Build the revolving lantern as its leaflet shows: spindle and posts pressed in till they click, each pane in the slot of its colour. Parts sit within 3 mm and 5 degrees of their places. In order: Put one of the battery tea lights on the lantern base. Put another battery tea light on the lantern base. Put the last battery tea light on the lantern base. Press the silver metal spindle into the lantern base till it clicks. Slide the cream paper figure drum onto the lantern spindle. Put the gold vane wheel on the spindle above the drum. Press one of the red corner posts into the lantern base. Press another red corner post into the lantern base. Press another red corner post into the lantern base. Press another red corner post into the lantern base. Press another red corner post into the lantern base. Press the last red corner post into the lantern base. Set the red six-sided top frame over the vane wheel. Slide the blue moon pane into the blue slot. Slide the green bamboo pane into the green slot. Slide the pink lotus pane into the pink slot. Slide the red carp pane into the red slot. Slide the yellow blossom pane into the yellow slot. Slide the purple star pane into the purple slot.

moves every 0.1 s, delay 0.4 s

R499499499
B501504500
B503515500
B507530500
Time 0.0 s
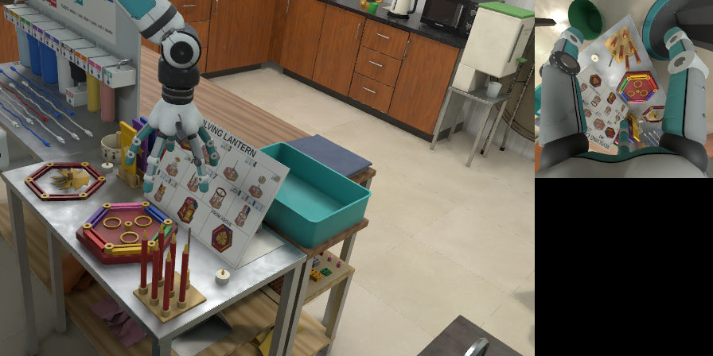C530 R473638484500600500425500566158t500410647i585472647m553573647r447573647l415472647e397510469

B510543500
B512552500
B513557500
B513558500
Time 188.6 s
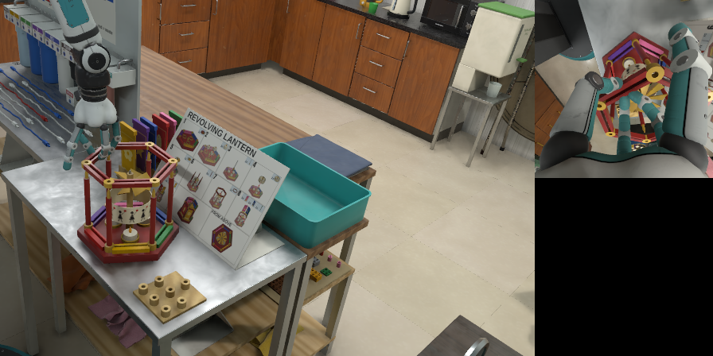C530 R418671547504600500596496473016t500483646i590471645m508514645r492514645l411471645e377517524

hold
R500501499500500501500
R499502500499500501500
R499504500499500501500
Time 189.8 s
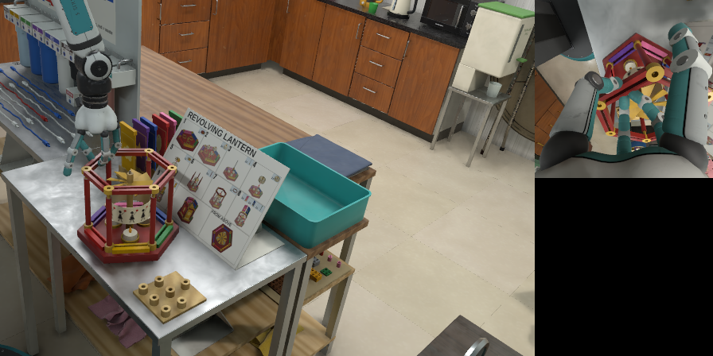C530 R418676547502600499596497473016t500483646i590471645m509513645r491513646l411471645e381520527

hold
hold
R499500499500500500500t500513492m499490495r501490495
Rt500501500m500500501r500500501
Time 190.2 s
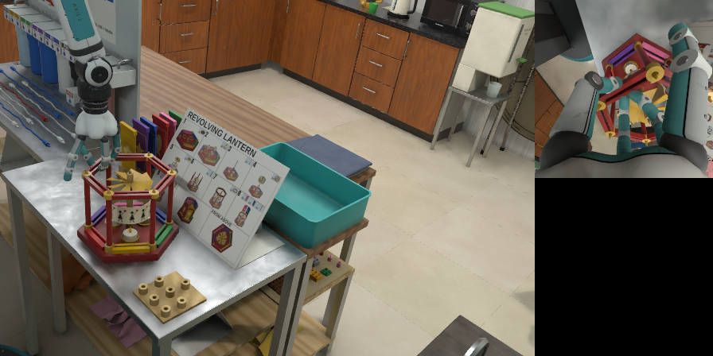C530 R418679547502600499596497473016t500483646i590471645m509513645r491513645l411471645e383522528

R500499499t500499500m501500500r499500500
Rm501500500r499500500
Rt500500499m501500499r499500499
Rt500500499m501501499r499501499
Rt500496500i501500499m504504500r496504500l498500499
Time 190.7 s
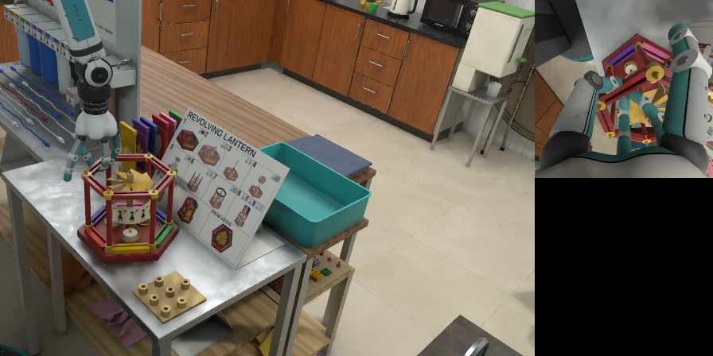C530 R418679547502600499596498473018t500482646i590471645m508514646r492514646l411471645e384522528

Rt500492500i512496493m507507501r493507501l488496493
Ri516495490m506506501l487496492
Rt500497500i514495491r497504501l487496492
Ri510497493l488496491
Ri507498494l490497492
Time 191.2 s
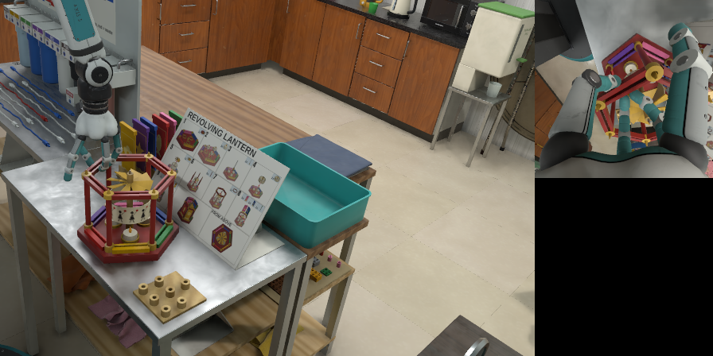C530 R418679547502600499596497473026t500477646i590471644m511517645r489517646l409470645e383522528

Ri506498495l493498494
hold
R499499499i503499498
hold
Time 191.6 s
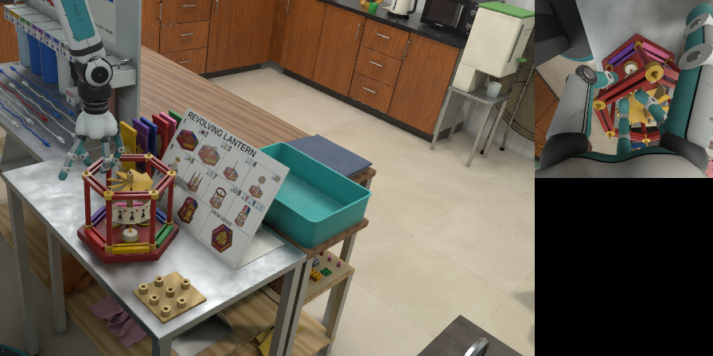C530 R418679547502600499596497473038t500473646i607465634m516522646r485522647l393465634e383522528

hold
R500499499
R500497499
R500493499
R500490499500499500500t500503500m499498500r502497500
R500489501500498500500t500504500m498497500r503496500
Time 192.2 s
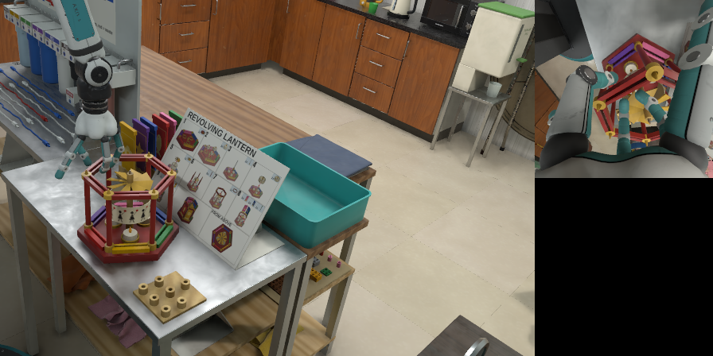C530 R418679547502600499596497473038t500473646i613463629m516522646r485522647l388464630e383522528

R503488508500496500500t500504500m498497500r503495500
R506487516500492500500t500504500m497496500r503495500
R510487526500488500500t500504500r502497500
R513486535500485501500t500502500r501499499
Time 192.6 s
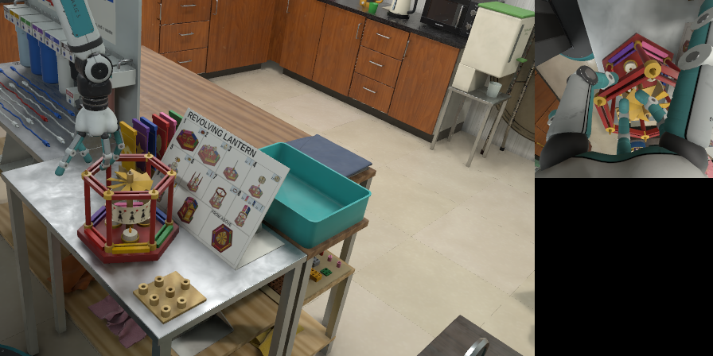C530 R418676548502600499597497475034t500475646i613463629m515521646r486520647l388464630e381520527

R514487541500483501500t500505498i499500501m497496498r503495497l501500501
R514489544500482501500t500501500i500500499m500499500r500499500l499500499
R511494546500482501500t500501500i500500499m499499500r501499500
R509499547500482500500t500505498i498501501m497496498r503496498l503501503
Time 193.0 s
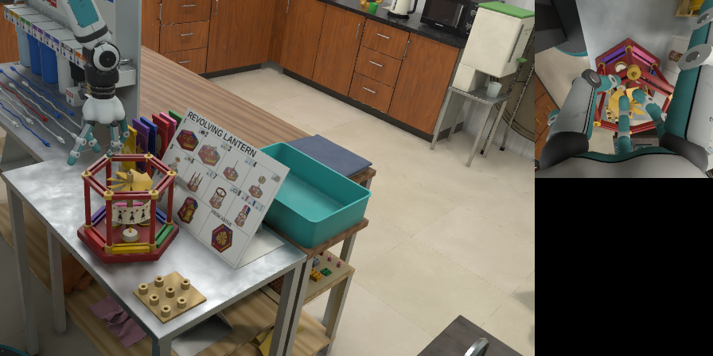C530 R421671556502600499599497488025t500479646i613463629m513517646r489516647l388464630e379519528

R507502548501482500500t500500501i502499498m500500501r499501501l499500500
R507503549501482501500i502499498
R508502549501482501500i505498495
R508501548501482501500i504499496l499499499
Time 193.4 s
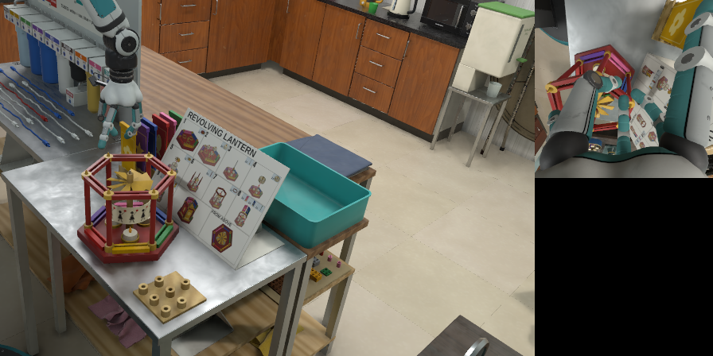C530 R428668578501600498598499517019t500483645i609465633m511515646r490513645l388464630e380524538

R508501545501483500500r500501500
R507502541501484500500
R506502536501485500500
R506502530501487500500
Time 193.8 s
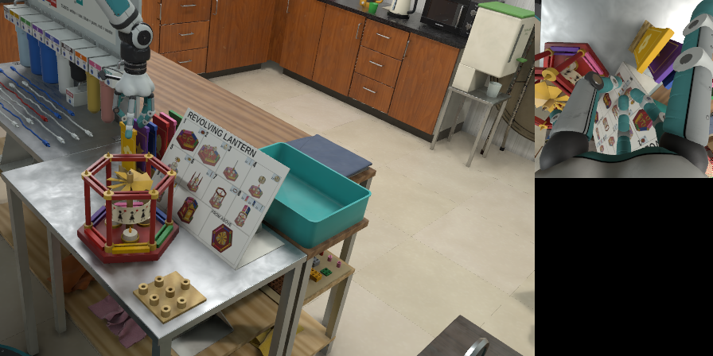C530 R432669599500600499590500543021t500481647i609464633m511515647r489515647l388464630e383533548

R504502524501490500500
R503502518501492500500
R502501512501494500500
R501501506500496500500
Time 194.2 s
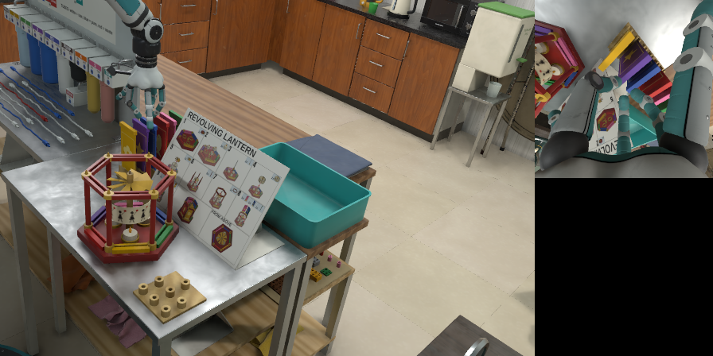C530 R436670616500600499579500562022t500481647i609465633m511515647r489515647l387463629e384542556

R501500502
hold
hold
hold
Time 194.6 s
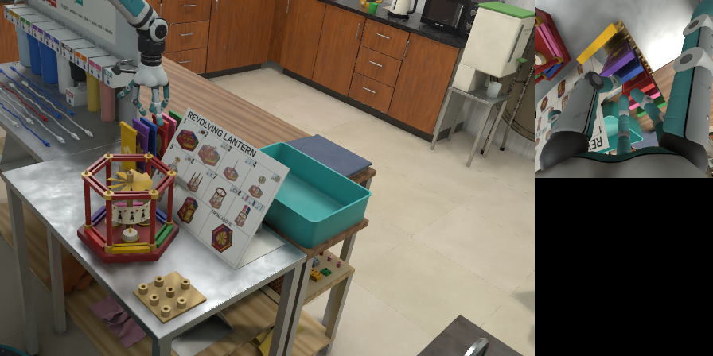C530 R437671622500600500572500569022t500481647i609465633m511515647r489515647l387463629e385547559

R501502499501499500500
R501506498
R501511498
R501514498
R501514498
R501512498t500502500m499498500r501498500
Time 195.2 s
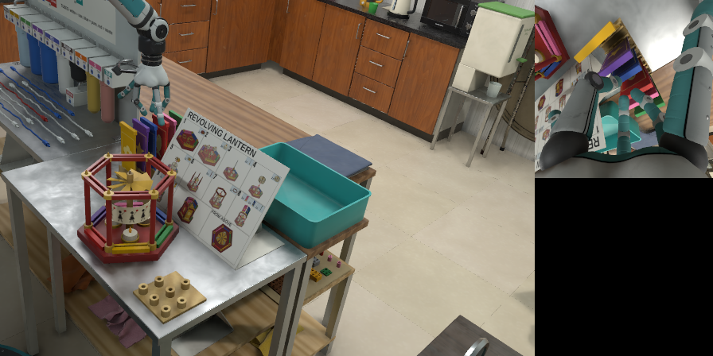C530 R437672622500600500571500570022t500481647i609465633m511515647r489515647l387463629e385548559

R500508499t500505500m497496500r503496500
R500504499t500506500m497495500r503496500
R500501499t500506500m496495500r503495500
Rm496495500r503495500
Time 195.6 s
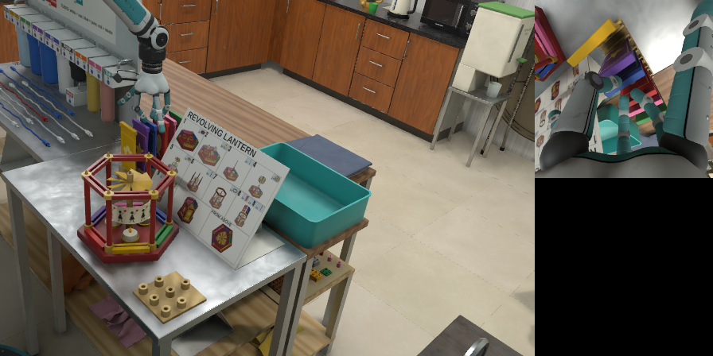C530 R437678622500600500571500570022t500481647i609465633m511515647r489515647l387463629e387551560

Rt500504498m498497498r502497498
Rt500510493i501500499m495492494r505493494l502501502
Rt500516489i498501502m493489491r508489491l506502505
Rt500517489i495501504m492488491r508488491l507502506
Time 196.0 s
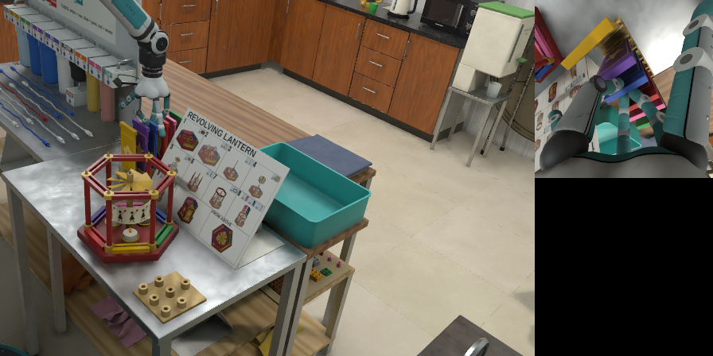C530 R438680622500600500571500570012t500487648i609465633m508512648r492512648l387463629e387552561

R500498498t500518488i495501504m491486489r509486490l506502505
R500494498t500524483i495501503m488481485r512481486l506502505
R500489499t500525482i496501503r512481485l506502505
R500484499i496501503m488480485l506502504
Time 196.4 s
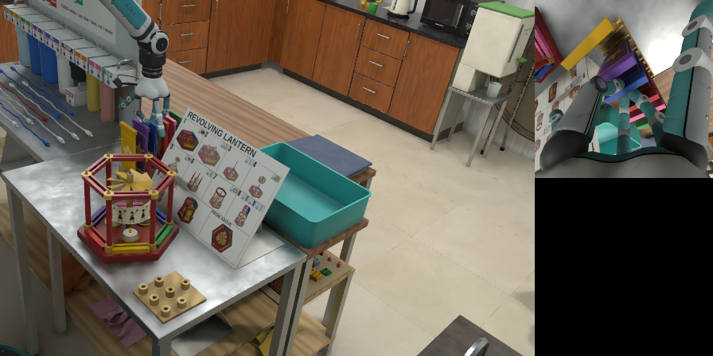C530 R438680622500600500571500570009t500488646i608465634m507511647r493511646l390464631e387552561

R499480499i495502503
R500474499i498501501r511481485
R500469498i500501500l504501502
R501460497i497501502m489480485l505502503
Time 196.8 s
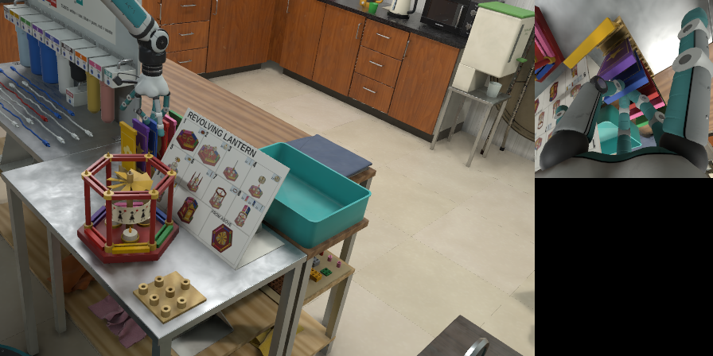C530 R437678622500600500571500570008t500489646i602467639m507510646r494510646l398467638e386550560

R503452496
R506447492i497501502l505502502
R510446487500501500500
R516450479500502500500l503501501
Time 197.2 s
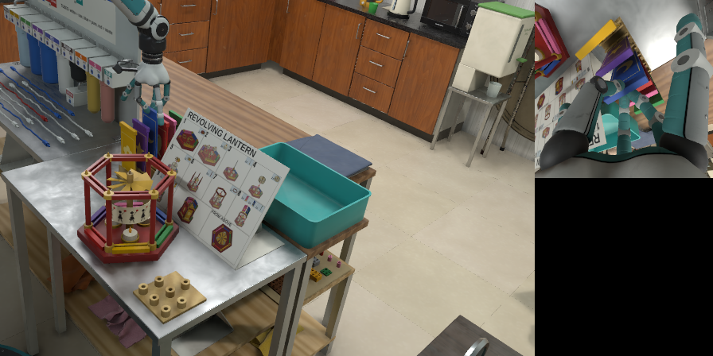C530 R437666622500600500571500570008t500488646i599468641m506510646r494510646l403468641e384543557

R521456472l502501501
R522463465500501500500
R522469459
R519476452500500501500r510480485
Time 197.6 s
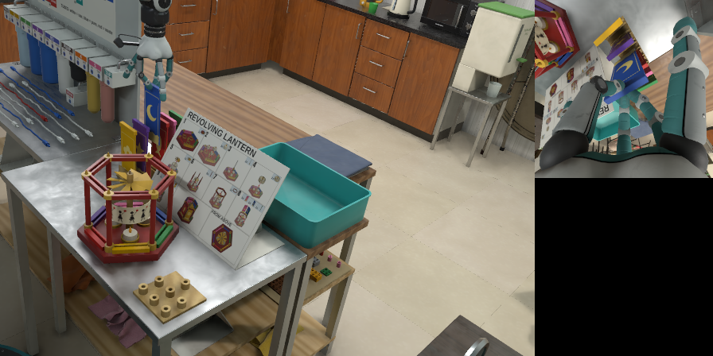C530 R440644618501600501572499569008t500488646i595469643m507510646r494510646l409471644e380532549

R516483448499499501500
R513488446499498501500
R511492445499498501500
R509495446t500525481m490479484
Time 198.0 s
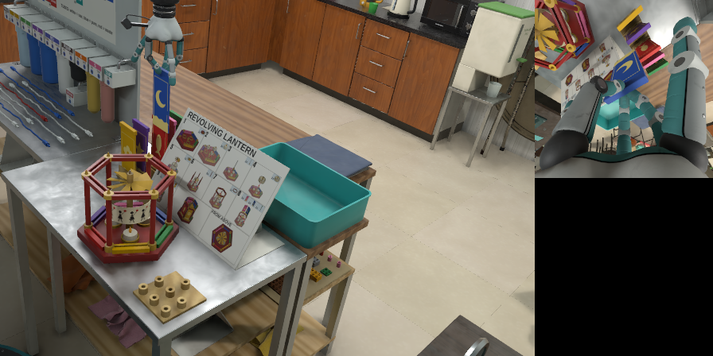C530 R449629602500600501573499568008t500488646i595469643m507510646r494510646l411471645e380524537

R508498450498500501500
R506501456
R505502463
R504502471
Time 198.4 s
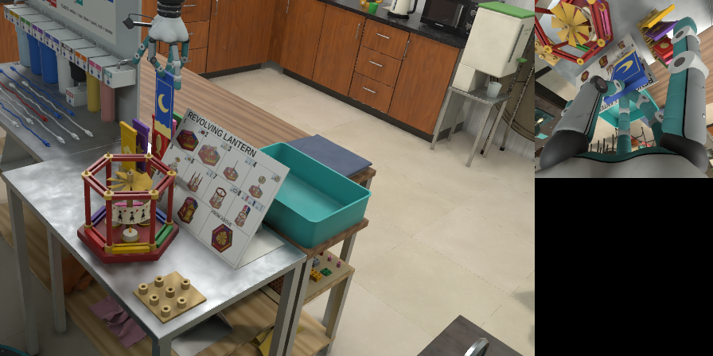C530 R453625582499600501571500570008t500488646i595469643m507510646r493510646l411471645e378519529

R503503478
R501508486
R500512493
R500510497t500525482m491479485r509480486
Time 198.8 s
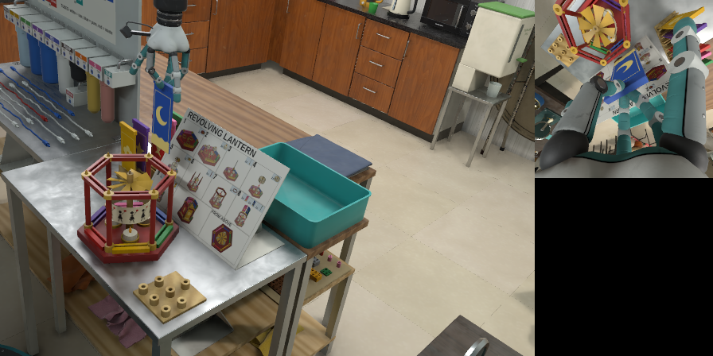C530 R456626563498600500571502570007t500488646i595469643m507510646r494510646l411471645e377516521

R500506499
R499503499
hold
R499500499
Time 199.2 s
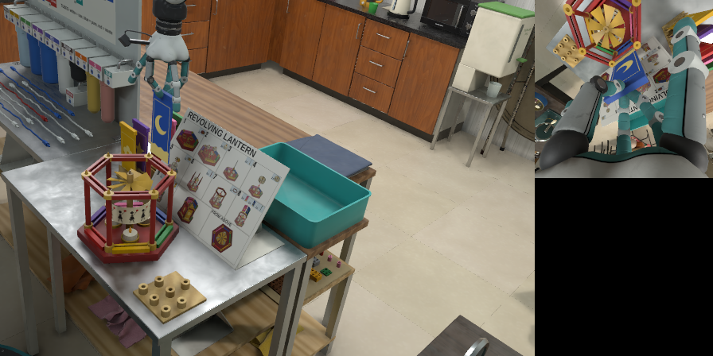C530 R456629557498600499571502570007t500488646i595469643m507510646r494510646l411471645e378516520

hold
hold
hold
hold
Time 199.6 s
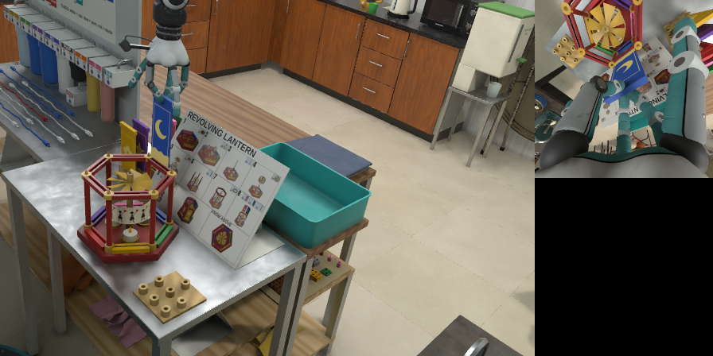C530 R457631557498600499571502570008t500488646i595469643m507510646r493510646l411471645e379516520

Rr508479486
R498499500
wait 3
R499501498m492478485
R499502497501499499500
R499504498
R499505498500500499500
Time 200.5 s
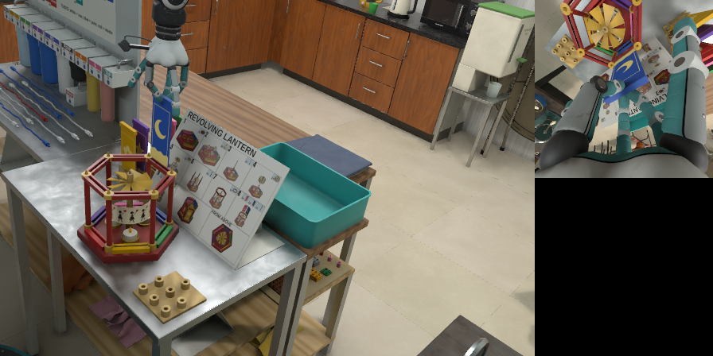C530 R456631557498600499571502570008t500488646i595469643m507510646r493510646l411471645e378516520

R499505499
R499503499
hold
hold
